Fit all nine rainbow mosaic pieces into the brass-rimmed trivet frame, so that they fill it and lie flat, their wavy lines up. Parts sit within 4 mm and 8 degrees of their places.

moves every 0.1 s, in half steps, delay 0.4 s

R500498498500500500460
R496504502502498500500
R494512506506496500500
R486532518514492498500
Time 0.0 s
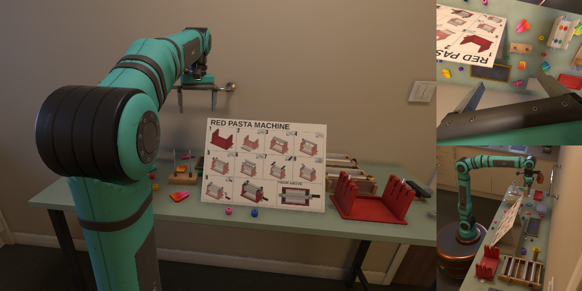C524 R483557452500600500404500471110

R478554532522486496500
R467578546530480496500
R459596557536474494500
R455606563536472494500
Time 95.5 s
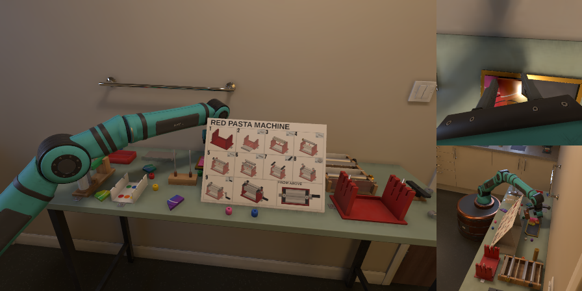C524 R499619490496597524598500518049

R500508496500502500500
R498508498
R498508498
hold
R498500498
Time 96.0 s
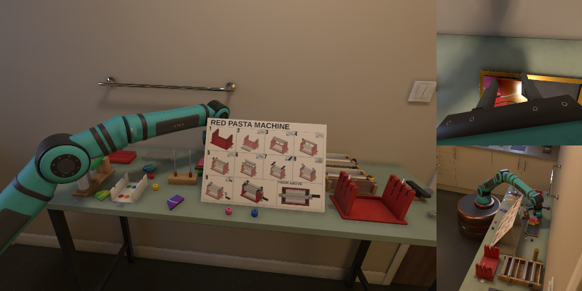C524 R499620490496597525598500517049

R498498498
R496500500
hold
R498498498
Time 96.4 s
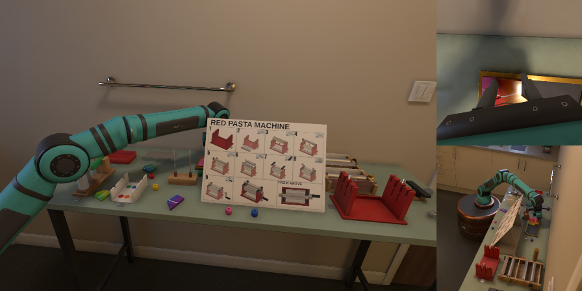C524 R499622490496597525599500517049

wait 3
R498498498500500500510
R498498498500500500506
hold
hold
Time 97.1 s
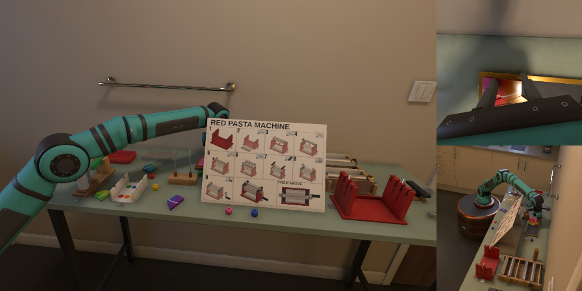C524 R499622490496597525599500517049

hold
hold
R498486498
R494472496500500496500
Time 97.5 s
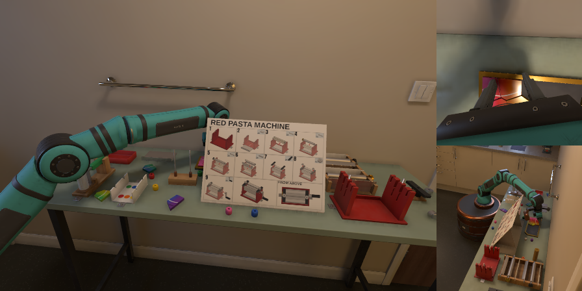C524 R499622490496597525599500517055

R482448492500502488500
R466430488498502478500
R444420481498502466500
R430420475497504456500
R420420463495502452500
R419416449493500450500
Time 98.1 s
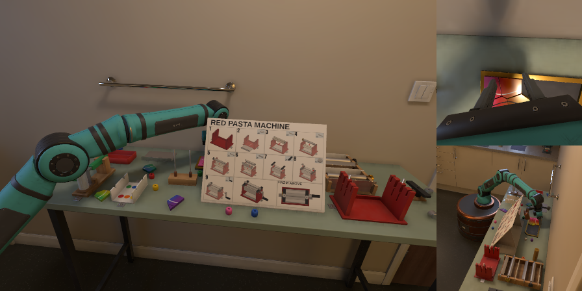C524 R498619490497597525599498516055

R425414431491494456500
R435412413488488466500
R451416397486484476500
R467424388484480484500
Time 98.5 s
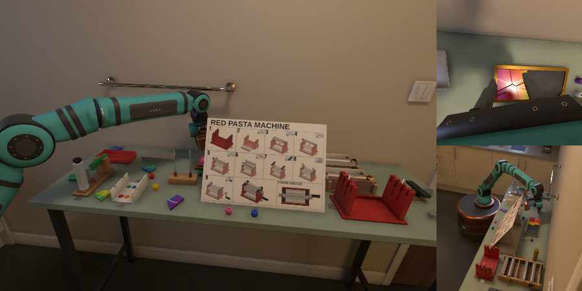C524 R488607487519596523596478515055

R484434378484474490500
R496444372484470496500
R506458366482468498500
R510474364480464498500
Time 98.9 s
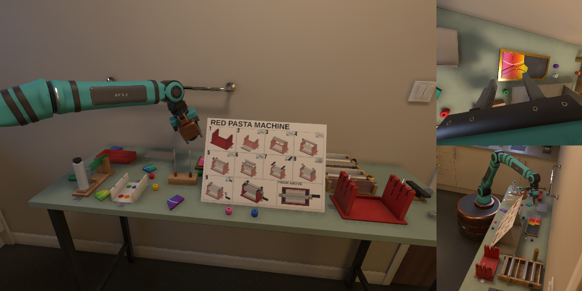C524 R477593474538591519588459522055

R508498364478462498500
R502520364474460496500
R496544370468462494500
R488562378464462492500
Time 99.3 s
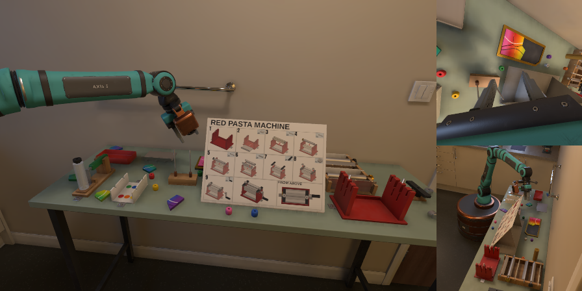C524 R476584454539591517581458540055

R483578388456464489500
R477588396448466487500
R475594408444472485500
R473594420442476485500
